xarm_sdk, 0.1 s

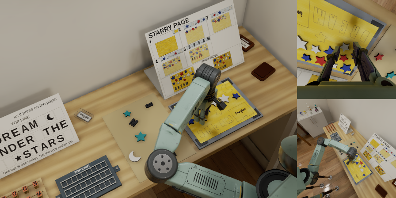R 644 -136 898, 0 0 -100, -17 99 0, 37. Base. Camera 112 531 2147, 48 -36 -80, -65 -76 -5
arm.set_servo_cartesian([644.4, -136.3, 898.2, 179.7, 0.0, -170.2])
arm.set_gripper_position(260)
base.move(0.0, 0.0, 0.0)

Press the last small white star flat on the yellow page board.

arm.set_servo_cartesian([644.0, -142.1, 897.2, 179.7, 0.1, -170.2])
base.move(0.1, 0.1, 0.0)
